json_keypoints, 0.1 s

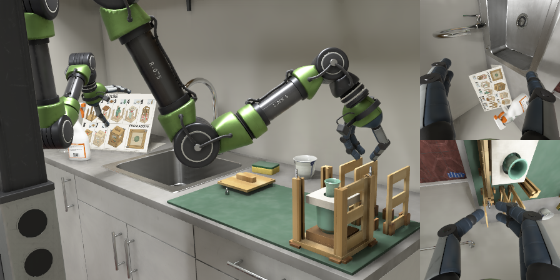R 541 -525 252, 37 11 -92, -4 99 10, 19, tips 0 -19 145, 12 18 146, -12 18 147. L 461 480 291, 82 16 -54, -57 18 -80, 126, tips 0 75 145, 12 -74 147, -12 -74 147. Base. Camera -443 -1083 559, 64 73 -23, 74 -67 -5
{"right": {"points": [496.7, -537.2, 363.0, 542.1, -544.1, 250.4, 540.5, -504.9, 254.3], "thumb": [0.0, -18.9, 145.1], "index": [11.5, 17.5, 146.5], "middle": [-11.5, 17.7, 146.9]}, "left": {"points": [362.2, 460.2, 356.8, 419.5, 493.0, 232.8, 502.4, 466.4, 350.1], "thumb": [0.0, 75.2, 145.4], "index": [11.5, -74.0, 146.6], "middle": [-11.5, -74.0, 146.6]}, "base": [0.0, 0.0, 0.000]}

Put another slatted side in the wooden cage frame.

{"right": {"points": [562.9, -541.0, 353.0, 611.2, -548.9, 241.6, 609.8, -509.5, 245.3], "thumb": [0.0, -19.0, 145.1], "index": [11.5, 17.6, 146.4], "middle": [-11.5, 17.4, 146.1]}, "left": {"points": [362.5, 460.1, 356.9, 419.8, 492.8, 232.8, 502.7, 466.3, 350.2], "index": [11.5, -74.1, 146.5], "middle": [-11.5, -74.1, 146.5]}}
